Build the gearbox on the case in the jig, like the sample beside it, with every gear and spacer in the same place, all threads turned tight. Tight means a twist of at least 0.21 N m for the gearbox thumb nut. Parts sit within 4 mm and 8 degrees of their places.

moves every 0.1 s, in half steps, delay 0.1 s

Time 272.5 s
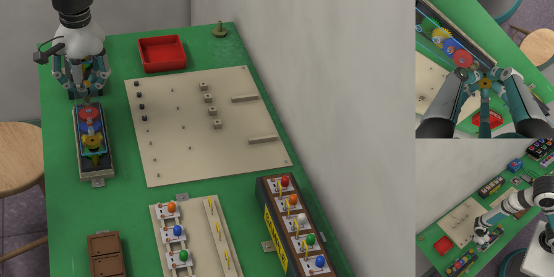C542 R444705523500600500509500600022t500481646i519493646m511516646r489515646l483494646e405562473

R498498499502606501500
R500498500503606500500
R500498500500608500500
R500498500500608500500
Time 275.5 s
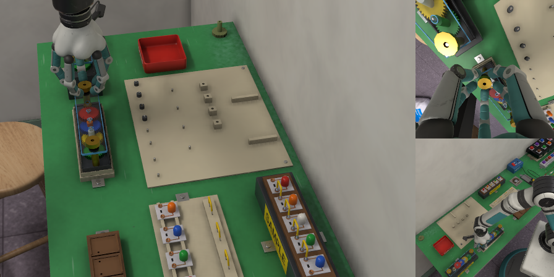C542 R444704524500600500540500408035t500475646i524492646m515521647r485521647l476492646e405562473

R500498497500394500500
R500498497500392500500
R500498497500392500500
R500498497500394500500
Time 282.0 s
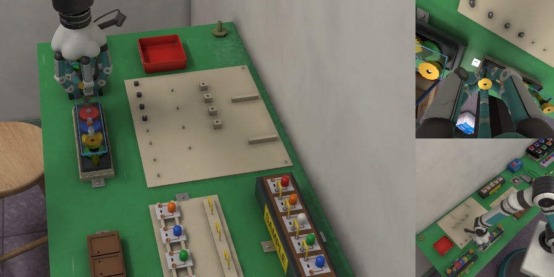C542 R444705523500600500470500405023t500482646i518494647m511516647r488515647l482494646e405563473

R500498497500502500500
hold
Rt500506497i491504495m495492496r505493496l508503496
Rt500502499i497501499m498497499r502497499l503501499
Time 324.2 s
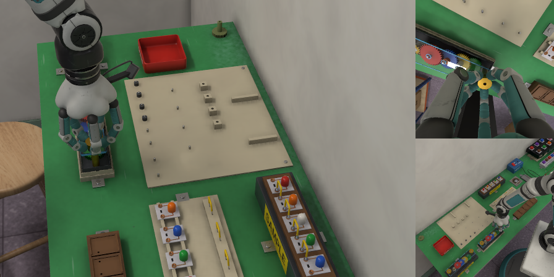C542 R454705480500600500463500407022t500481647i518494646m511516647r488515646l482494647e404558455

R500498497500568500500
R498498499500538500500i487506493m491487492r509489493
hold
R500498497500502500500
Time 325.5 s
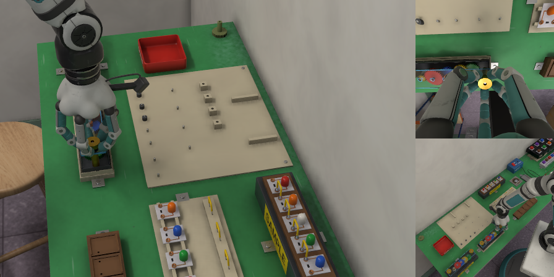C542 R454705480500600500440500420027t500479647i520493647m513518648r487517646l480493648e404558455

R500498500500402500500i505498500m503504499l494498499
R500498500500394500500t500497500r498503501l496499500
R500500497500394500500i501500500l499500500
R500500497502394501500r501500500
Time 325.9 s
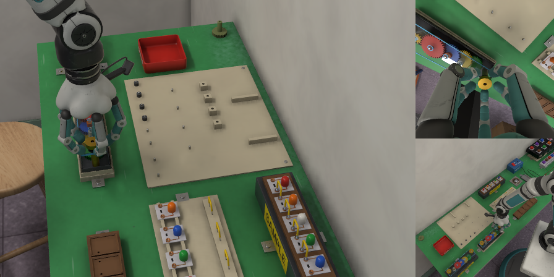C542 R454705480500600500498500400038t500473646i525492646m516521646r484522646l475491646e404558455

R500498497502394501500
R498498499500394500500
R498498499500392500500
R498500499500392500500
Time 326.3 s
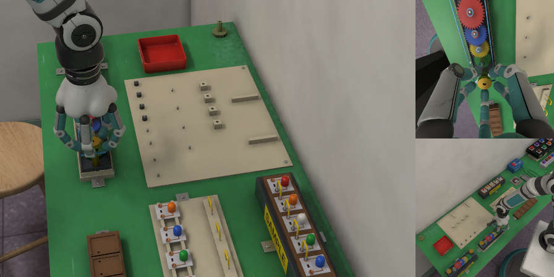C542 R454705480500600500570500428038t500473646i525492646m516522646r484522646l474492646e404558455

R501500498500394500500
R501500498500394500500
R500498497500394500500
R500498497500394500500
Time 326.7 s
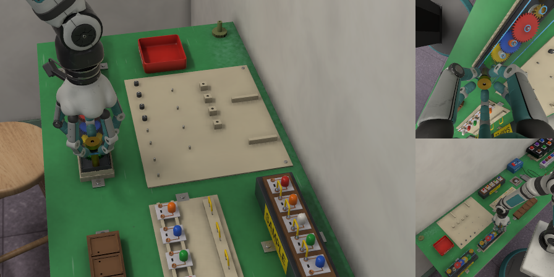C542 R454705480500600500600500500038t500473646i525492646m516522646r485522646l474492646e404558455

R498498499500392500500
R498500499500392500500
R500500497500394500500
R500498497500394500500
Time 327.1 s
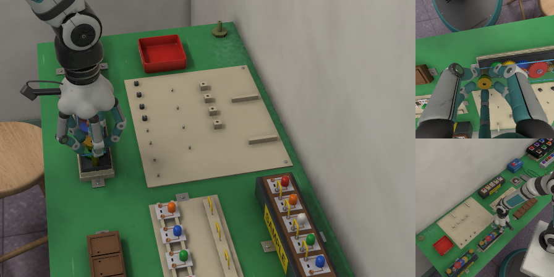C542 R454705480500600500569500572038t500473646i525492646m516522646r485522646l474492646e404558455

R500498500500394500500
R498498499500394500500
R500500497500392500500
R500500497500392500500
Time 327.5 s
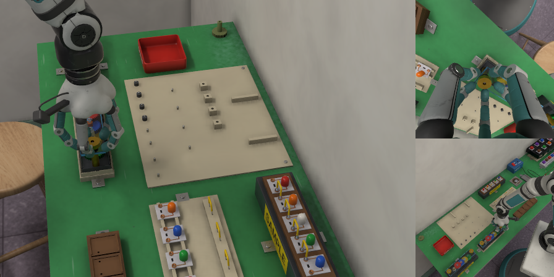C542 R454705480500600500497500600038t500473646i525492646m516522646r485522646l474492646e404558455

R500498500500394500500
R500498500500394500500
R500498497500394500500
R500500497500394500500
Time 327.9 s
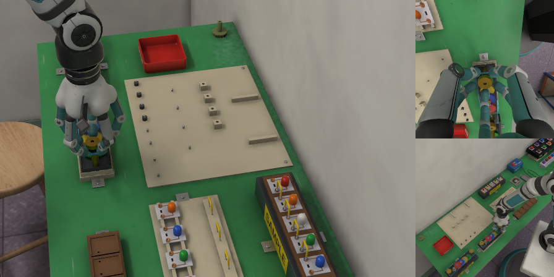C542 R454705480500600500426500567038t500473646i525492646m516522646r485522646l474492646e404558455

R500498497500396500500
R498498499500410500500
R498498499501432498500
R500500497500462500500
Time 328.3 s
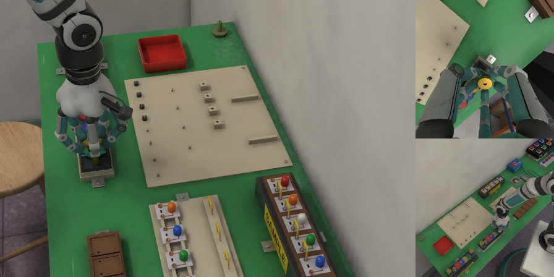C542 R454705480500600500400500499038t500473646i525492646m516522646r485522646l474492646e404558455

R500500497500488500500
hold
hold
Rt500501500i499500500m499499500r500499500l501501500
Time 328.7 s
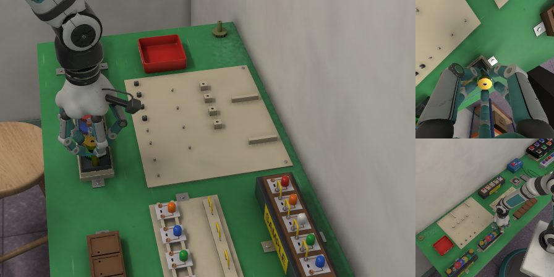C542 R454705480500600500402500482038t500473646i525492646m516522646r485522646l474492646e404558455

Rt500504500i496501500m497497500r502496500l504502500
R501498498500502500500t500504500
Rt500504500i496501500m497496500r503496500l505501500
R498498499500502500500t500504500i496501500m498496500r503496500l505501500
R498500499500508500500t500504500i496502500m498496500r503496500l505501500
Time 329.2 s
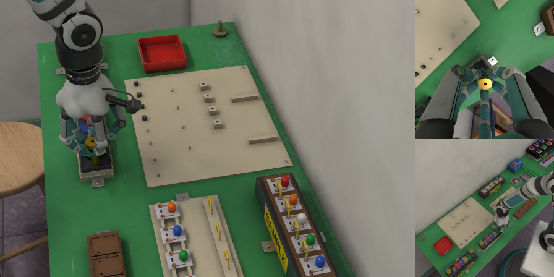C542 R454705480500600500401500483030t500477646i522493646m513519646r486518646l478493647e404558455

R498500499500528500500t500504500i496502500m497496500r503496500l505502500
R500498497502552501500t500501500i498501499m498498499r502498499l503501499
R500500497502578501500t500505497i492503495m494494495r505493495l508502495
R500500497500598500500t500509495i487505492m491489492r508488492l513504492
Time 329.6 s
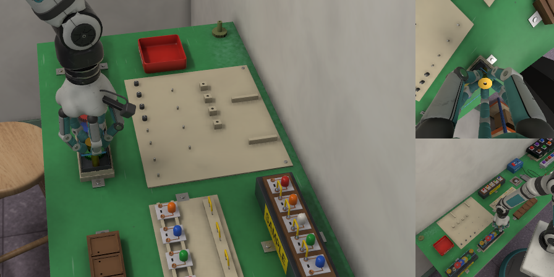C542 R454705480500600500400500504025t500480647i520493647m513517647r488516647l481494648e404558455

R498500499500606500500t500510494i485506491m490488491r509487491l515505491
R498498499500606500500t500509495i486506492m491488492
R500498497500606500500r508488492
R500498497500606500500
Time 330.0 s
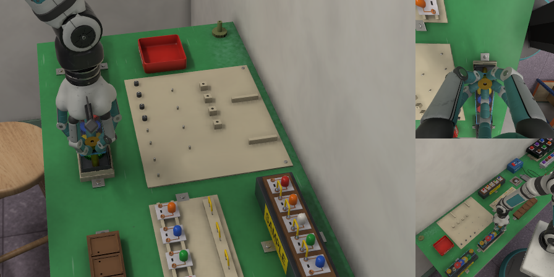C542 R454706480500600500430500572022t500481646i518493646m512516646r489515646l482494646e404558455

R498498499500608500500i487506493
R498498499500608500500
R498498499500606500500
R498498499500606500500
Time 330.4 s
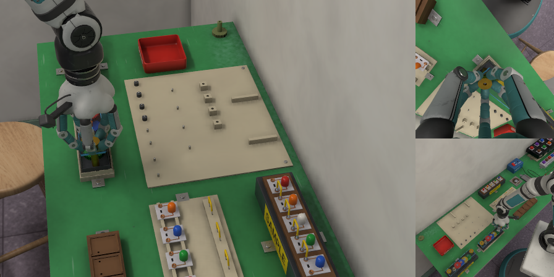C542 R454706480500600500513500599022t500481646i518493646m512516646r489515646l482494646e404558455

R500498500500608500500
R501498498502608501500i487507493r507487492l514504492
R500498497502606501500
R498498499500606500500
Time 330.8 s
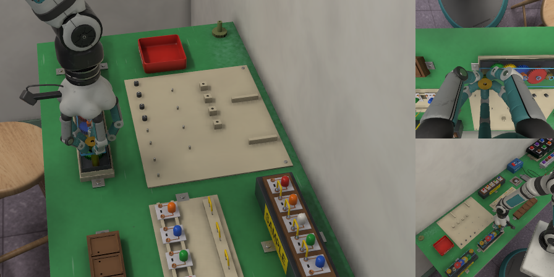C542 R454706480500600500574500568022t500481646i519493646m512516646r489515646l482494646e404558455

R498498499500606500500
R501498498500608500500
R501498498500608500500
R498498499500606500500
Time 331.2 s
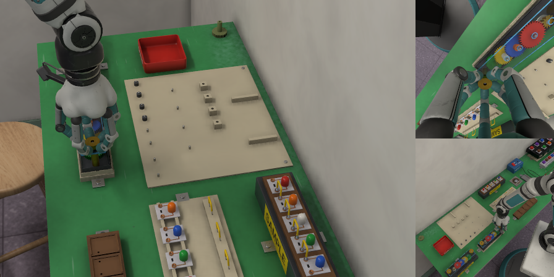C542 R454706480500600500600500494022t500481646i519494646m511516646r489515646l482493646e404558455

R498498499501606498500m492488493l513506492
R500498497500606500500
R500498497500606500500
R501498498500608500500
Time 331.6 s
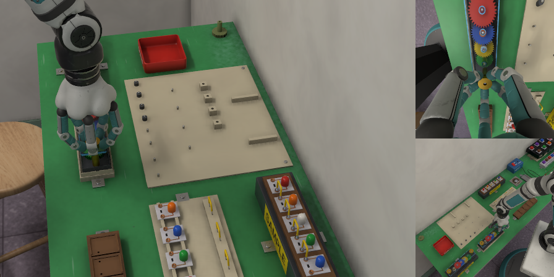C542 R454706480500600500558500419022t500481646i519494646m512516646r489515646l482494646e404558455

R498498499500608500500
R500498497500606500500
R500498497500606500500
R500498497500604500500
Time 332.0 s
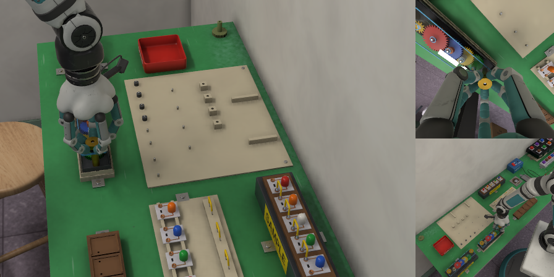C542 R454706480500600500492500400022t500481646i519494646m512516646r489515646l482494646e404558455

R498498499500590500500
R498498499500568500500
R500498497501538498500
hold
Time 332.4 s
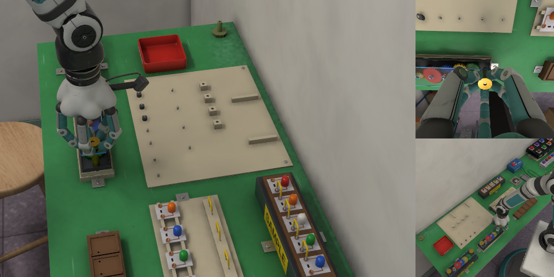C542 R454706480500600500432500426022t500481646i519494646m512516646r489515646l482494646e404558455

R500498497500502500500
hold
hold
hold
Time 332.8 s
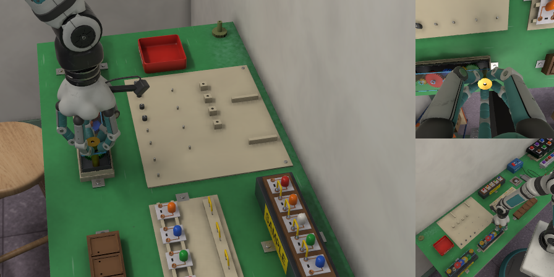C542 R454706480500600500428500430022t500481646i518494646m511516646r489515646l482494646e404558455

R498498499500498500500t500507497i490505495m494491495r505490495l511504495
Rt500502499i497502498m498497498r502497498l504501498
Rt500499500i500500499m500501500r500501500l499500500
R501498498500494500500i501500500
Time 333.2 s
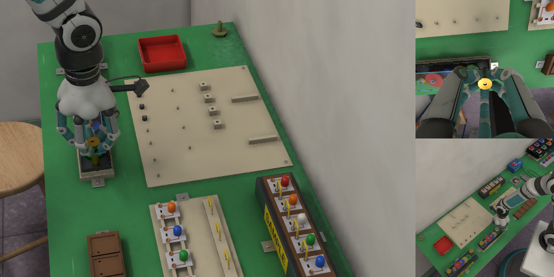C542 R454706480500600500429500430023t500481646i519493646m512516646r488515646l482494646e404558455

R501500498500472500500t500499500m501500500r499500500l499500500
R500500497500446500500i501500500m501500500r499500500
R500498497500422500500t500497500i503499500m502502500r499502500l497499500
R498498499500404500500t500495499i504498500m503503499r498504499l496499499
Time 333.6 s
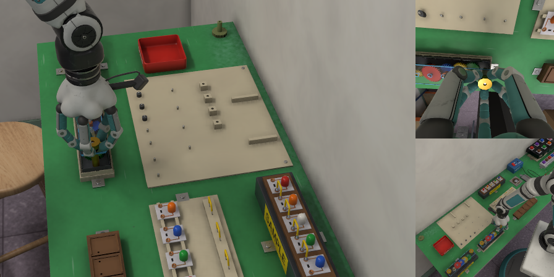C542 R454706480500600500445500416027t500479646i520493646m513518647r487517647l480493647e404558455

R498498499502394501500t500497499i503499500m502503499
R500500497502392501500t500498500i502499500m501502500r498503500l497499500
R501500498501394498500t500499501
R500498500501394498500i501500500m501501501
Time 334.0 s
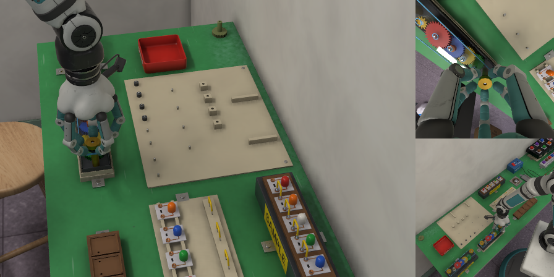C542 R454706480500600500518500402034t500475645i524492646m515520646r485520646l476492646e404558455

R498498499500394500500
R500498497500394500500
R500500497500392500500
R500500497500392500500
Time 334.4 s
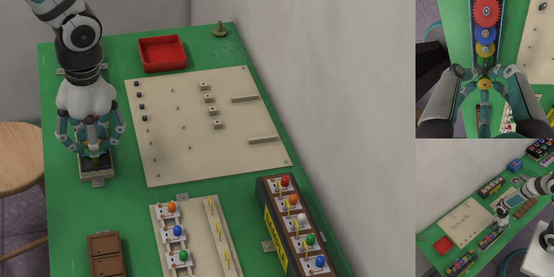C542 R454706480500600500583500444036t500474646i525492646m516521647r485521646l476492646e404558455

R498500499500394500500t500499500
R498498499500394500500
R500498497500394500500
R500498497500394500500
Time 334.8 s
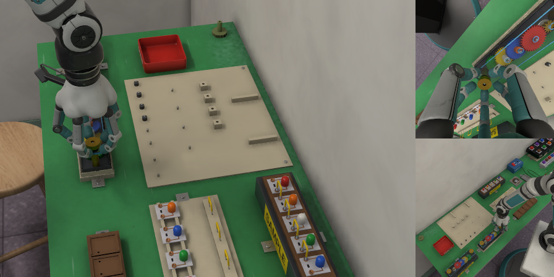C542 R454706480500600500598500520037t500473646i525492646m516521647r485521646l476492646e404558455

R501498498500392500500
R500498500500392500500
R498500499500394500500
R500500497500394500500
